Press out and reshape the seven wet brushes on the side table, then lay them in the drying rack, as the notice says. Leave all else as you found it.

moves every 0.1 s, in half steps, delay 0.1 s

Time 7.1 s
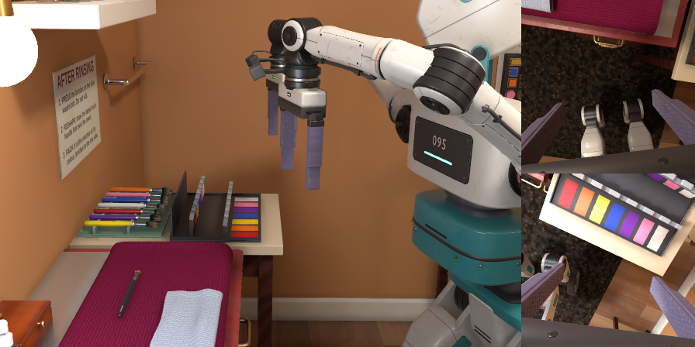C517 R514595642500600500471500596128e570546688 L519589540500600500471500596128e571534487

hold
B500500498
B500500493
B500500487
B500500480
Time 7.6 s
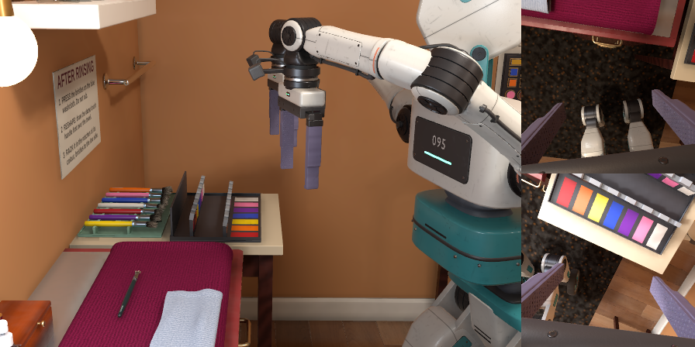C517 R515594644500600500472500596128e572546688 L519589541500600500472500596128e570534487

R501500502 B500500473
B500500467
L501500502 B500500461
B500500455
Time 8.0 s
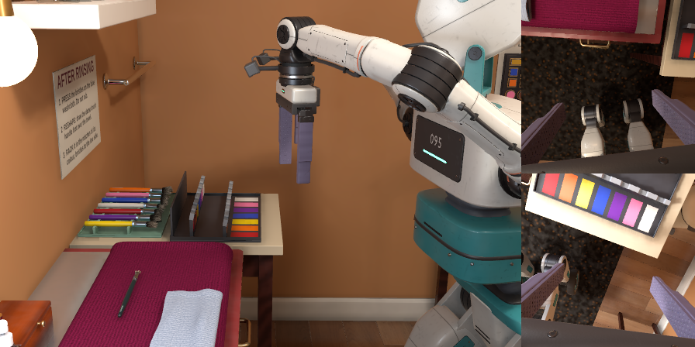C517 R523595653500600500481500598128e581547692 L517589551500600500481500598128e564534492

B500500449
B500500444
R501500502 L498500501 B500500440
B500500436
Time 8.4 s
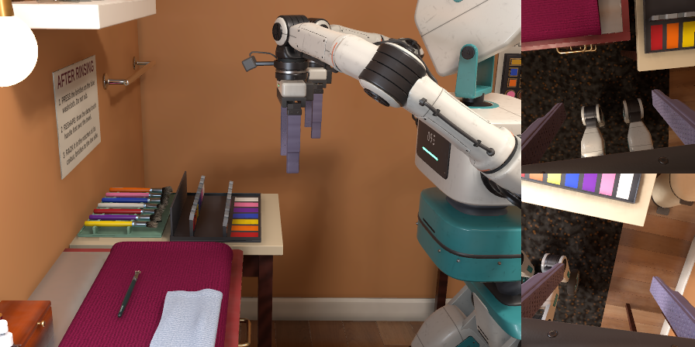C517 R538595669500600500497500600128e601547698 L515589569500600500497500600128e552534502

L501500502 B500500432
B500500428
B500500425
R502500499 B500500422
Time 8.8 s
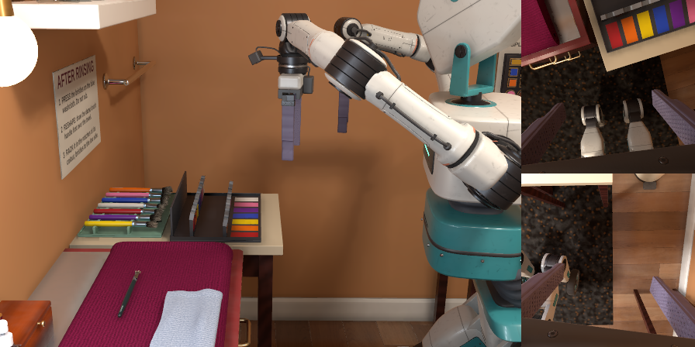C517 R562595686500600500519500598128e629547700 L518589593500600500519500598128e540534520

B500500420
B500500419
B500500419
B500500418
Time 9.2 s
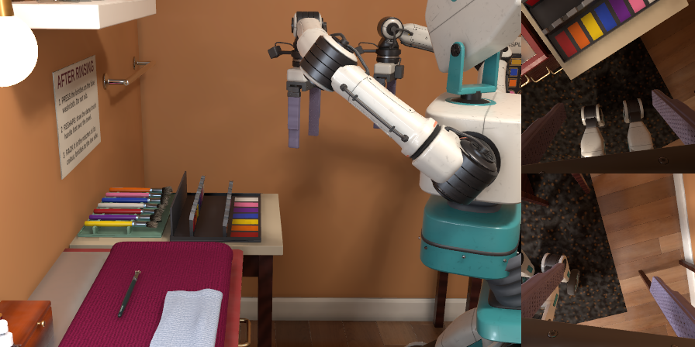C517 R594595698500600500543500590128e662547695 L528589619500600500543500590128e531534542

B500500418
B500500419
B500500420
B500500422
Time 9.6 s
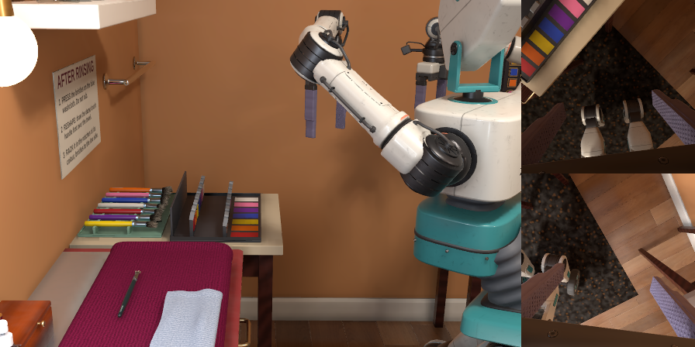C517 R623595701500600500562500579128e693547681 L542589639500600500562500579128e528534567

B500500425
B500500428
B500500431
B500500435
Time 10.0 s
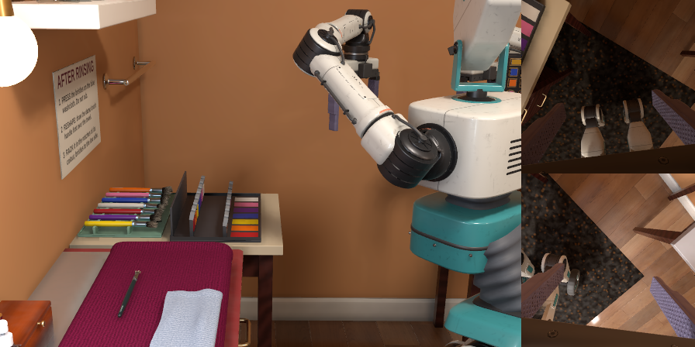C517 R658595697500600500580500560128e718547662 L563589659500600500580500560128e530534590

B500500439
B500500444
R498500501 B500500449
B500500454
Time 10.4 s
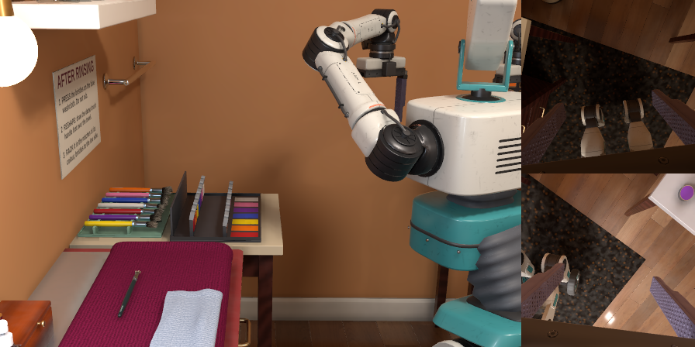C517 R682595689500600500590500544128e734547643 L581589669500600500590500544128e536534608

B500500460
L498500501 B500500466
L497500499 B500500472
B500500479
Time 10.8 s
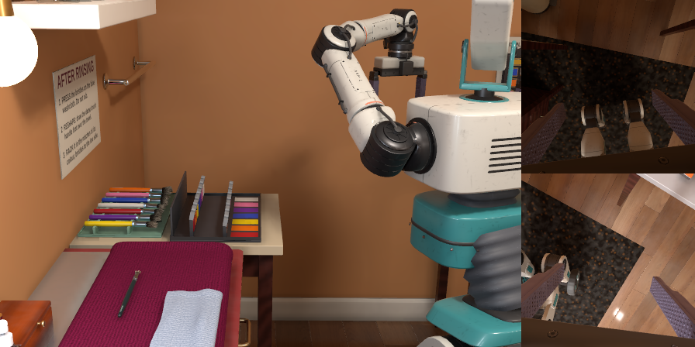C517 R695595681500600500594500533128e743547628 L594589673500600500594500533128e542534619

R498500501 B500500486
L498500501 B500500492
B502500497
B508500500
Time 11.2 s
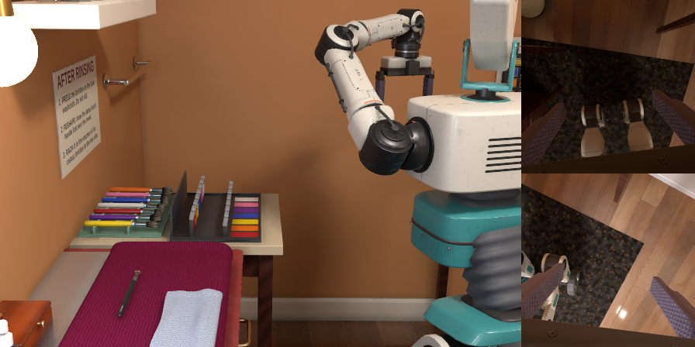C517 R700595679500600500596500529128e745546623 L597589674500600500596500529128e544534622

B517500500
B527500499
B536500499
B544500499
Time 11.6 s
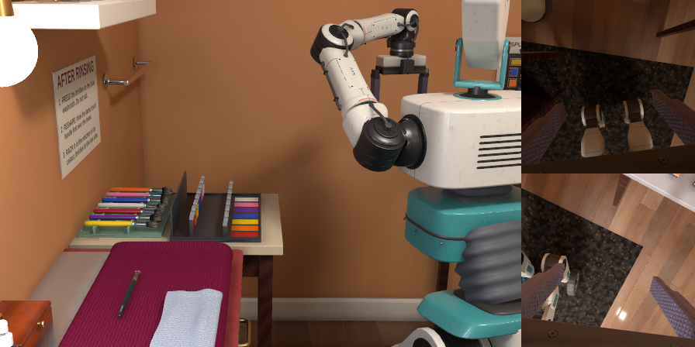C517 R697594687500600501596500529128e743546629 L595589683500600500596500529128e542534629

B551500498
B557500498
B561500498
B564500498
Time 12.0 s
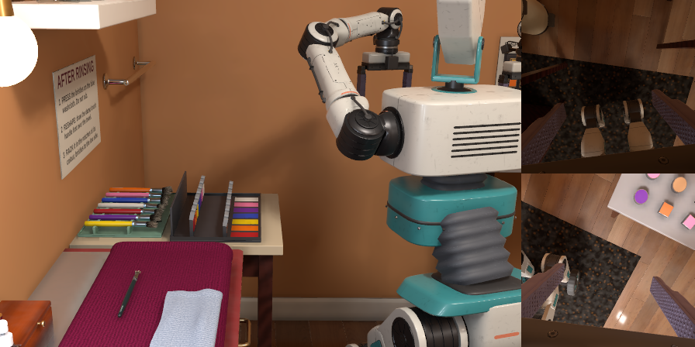C517 R691595710500600500596500529128e737546650 L588589706500600500596500529128e536534651

B566500498
B567500498
B566500498
B563500498
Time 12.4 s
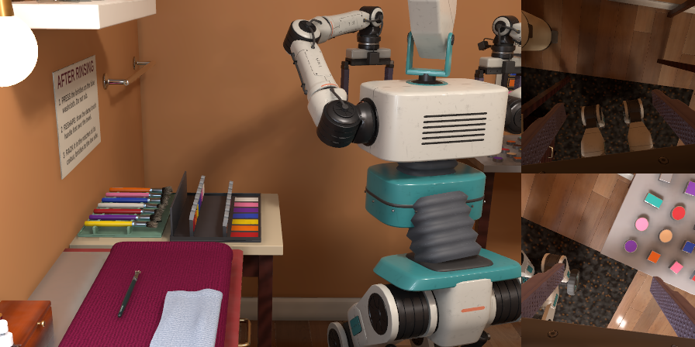C517 R683595738500600500596500528128e729546677 L580589734500600500596500528128e528534680

B560500498
B555499498
B549499499
B542500499
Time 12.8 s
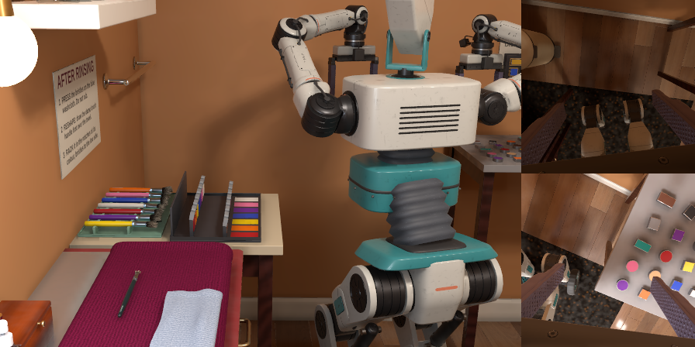C517 R676595763500600500596500527128e722546703 L574589760500600500596500527128e521534706

B534501499
B525500499
B516500499
hold
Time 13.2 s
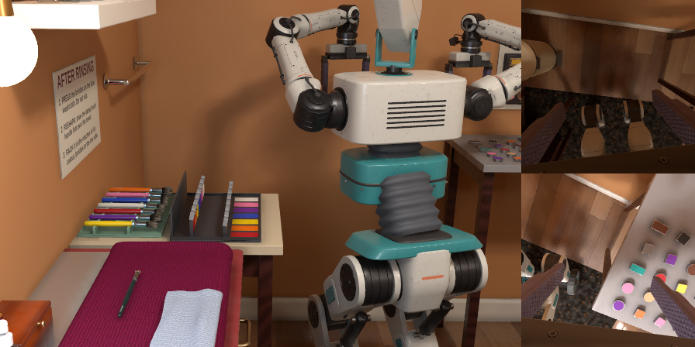C517 R673595776500600500596500527128e718546718 L570589773500600500596500527128e516534722

B501500504
B499500512
L500500500 B500500521
R498500501 B500500529
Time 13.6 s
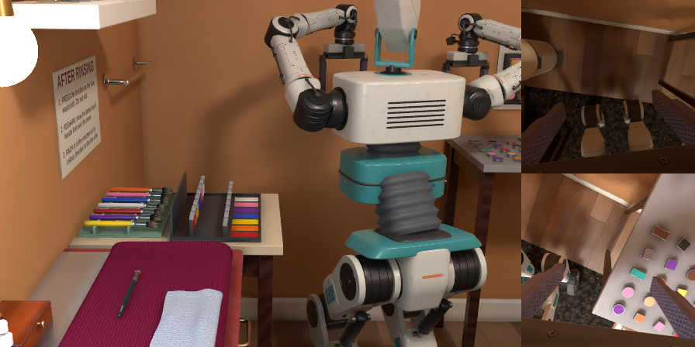C517 R670595778500600500596500529128e716546721 L568589773500600500596500529128e515534722

B501500537
R498500501 B501500544
L498500501 B500500551
L497500499 B500500558
